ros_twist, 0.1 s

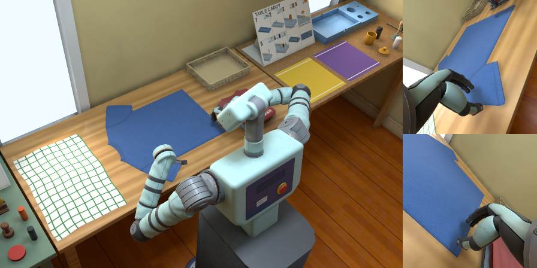R 472 -198 57, 1 0 -100, 100 0 1, 35, tips 13 15 104, 18 63 105, 4 63 105. L 384 162 61, -6 3 -100, -93 37 7, 35, tips 13 -16 105, 18 -63 106, 4 -63 105. Base. Camera -559 774 1491, 52 -44 -73, -60 -80 6

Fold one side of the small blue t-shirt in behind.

right_twist: {linear: {x: -0.019, y: -0.043, z: -0.057}, angular: {x: 0.00, y: 0.00, z: 0.00}}
right_gripper: {position: 0.035}
right_thumb: {thumb_x: 0.000, thumb_y: 0.000, thumb_z: 0.000}
right_index: {index_x: 0.000, index_y: 0.000, index_z: 0.000}
right_middle: {middle_x: 0.000, middle_y: 0.000, middle_z: 0.000}
left_twist: {linear: {x: -0.033, y: -0.059, z: -0.071}, angular: {x: -0.06, y: -0.10, z: -0.35}}
left_gripper: {position: 0.035}
left_thumb: {thumb_x: 0.000, thumb_y: 0.000, thumb_z: 0.000}
left_index: {index_x: 0.000, index_y: 0.000, index_z: 0.000}
left_middle: {middle_x: 0.000, middle_y: 0.000, middle_z: 0.000}
cmd_vel: {linear: {x: 0.000, y: 0.000}, angular: {z: 0.00}}
